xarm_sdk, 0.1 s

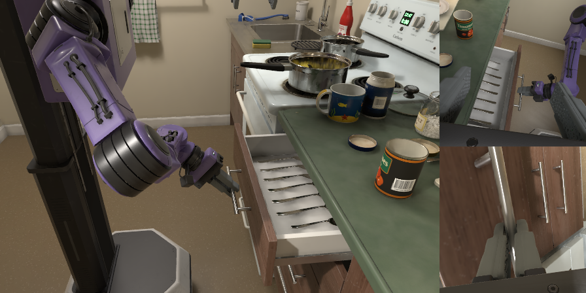R 392 -206 794, 74 -17 -65, -66 0 -75, 12. L 482 57 1223, 4 -89 -46, -100 -6 3, 94. Camera 296 -871 1343, 8 85 -52, 100 -10 0
right.set_servo_cartesian([391.9, -206.2, 794.1, -131.1, -6.5, -97.4])
right.set_gripper_position(106)
left.set_servo_cartesian([481.7, 56.6, 1223.0, 176.2, -62.5, -83.4])
left.set_gripper_position(850)

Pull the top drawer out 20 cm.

right.set_servo_cartesian([369.0, -206.0, 793.1, -132.2, -6.5, -97.2])
right.set_gripper_position(4)
left.set_servo_cartesian([481.8, 57.2, 1222.8, 176.1, -62.5, -83.3])
